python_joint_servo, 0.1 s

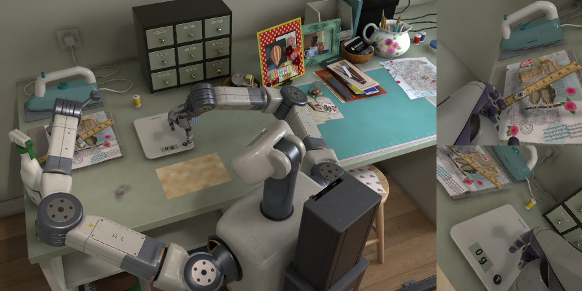R joints 94 32 -70 106 -116 97 -115, 560 -81 374, 0 0 -100, 100 5 0, 47, tips 15 4 124, 15 89 125, 6 44 74, -10 41 66, -22 39 60. L joints 116 37 -101 73 88 -68 48, 703 221 421, 2 -15 -99, -99 -14 0, 28, tips 16 -17 106, 16 -77 107, 7 -44 74, -10 -40 66, -21 -39 59. Torso joints 379. Base. Camera -391 543 1344, 57 -47 -67, -64 -77 -1
right.servo_j([1.639, 0.554, -1.225, 1.850, -2.020, 1.686, -2.000])
right.gripper.move(0.047)
right.move_thumb(0.015, 0.004, 0.124)
right.move_index(0.015, 0.089, 0.125)
right.move_middle(0.006, 0.044, 0.074)
right.move_ring(-0.010, 0.041, 0.066)
right.move_little(-0.022, 0.039, 0.060)
left.servo_j([2.020, 0.651, -1.771, 1.271, 1.534, -1.189, 0.845])
left.gripper.move(0.028)
left.move_thumb(0.016, -0.017, 0.106)
left.move_index(0.016, -0.077, 0.107)
left.move_middle(0.007, -0.044, 0.074)
left.move_ring(-0.010, -0.040, 0.066)
left.move_little(-0.021, -0.039, 0.059)
torso.move(0.379)
base.move(0.000, 0.000, 0.000)

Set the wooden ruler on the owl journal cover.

finish()
